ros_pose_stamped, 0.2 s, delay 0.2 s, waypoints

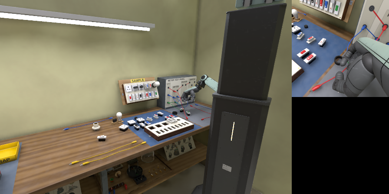R 212 456 123, -46 -10 -88, -1 99 -11, 8, tips 22 37 128, 23 76 131, 8 52 90, -13 49 80. Base. Camera -1071 -144 551, 74 62 -26, 65 -76 0
pose: {position: {x: 0.2123, y: 0.4562, z: 0.1232}, orientation: {x: -0.009, y: -0.970, z: 0.054, w: 0.239}}
gripper: {position: 0.0085}
thumb: {thumb_x: 0.0222, thumb_y: 0.0366, thumb_z: 0.1283}
index: {index_x: 0.0234, index_y: 0.0762, index_z: 0.1309}
middle: {middle_x: 0.0080, middle_y: 0.0521, middle_z: 0.0897}
ring: {ring_x: -0.0134, ring_y: 0.0486, ring_z: 0.0798}
base: {forward: 0.0000, left: 0.0000, turn_left: 0.000}

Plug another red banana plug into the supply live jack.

pose: {position: {x: 0.1919, y: 0.4435, z: 0.0838}, orientation: {x: 0.251, y: -0.943, z: 0.100, w: 0.193}}
gripper: {position: 0.0089}
thumb: {thumb_x: 0.0218, thumb_y: 0.0358, thumb_z: 0.1282}
index: {index_x: 0.0234, index_y: 0.0774, index_z: 0.1313}
middle: {middle_x: 0.0079, middle_y: 0.0524, middle_z: 0.0894}
ring: {ring_x: -0.0134, ring_y: 0.0486, ring_z: 0.0799}
base: {forward: 0.0001, left: 0.0000, turn_left: 0.000}
